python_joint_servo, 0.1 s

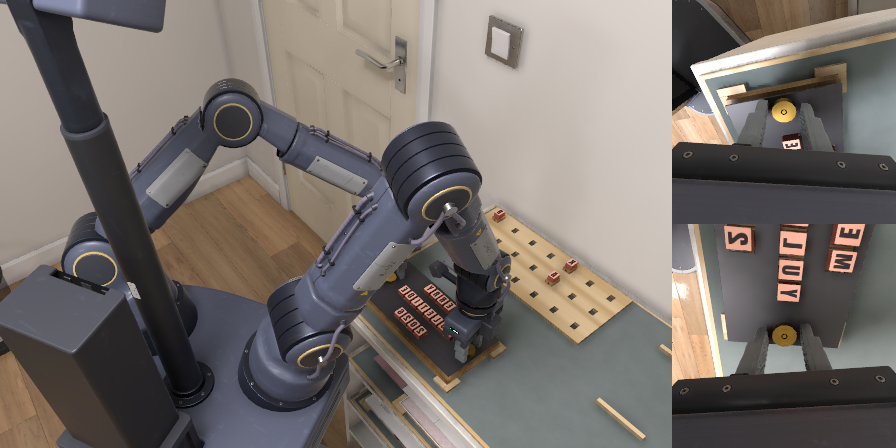R joints 47 11 1 128 -30 29 -90, 248 -416 52, 0 0 -100, 94 -35 0, 34. L joints -52 68 3 74 -17 55 108, 361 -222 53, 0 0 -100, 68 -73 0, 34. Torso joints 503. Base. Camera -423 -508 984, 65 33 -68, 41 -91 -5
right.servo_j([0.820, 0.194, 0.022, 2.242, -0.525, 0.505, -1.573])
right.gripper.move(0.034)
left.servo_j([-0.906, 1.192, 0.045, 1.299, -0.304, 0.957, 1.893])
left.gripper.move(0.034)
torso.move(0.503)
base.move(0.000, 0.000, 0.000)

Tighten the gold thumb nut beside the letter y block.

right.servo_j([0.902, 0.197, 0.113, 2.238, -0.555, 0.520, -2.105])
left.servo_j([-0.985, 1.192, -0.086, 1.301, -0.154, 0.937, 2.352])
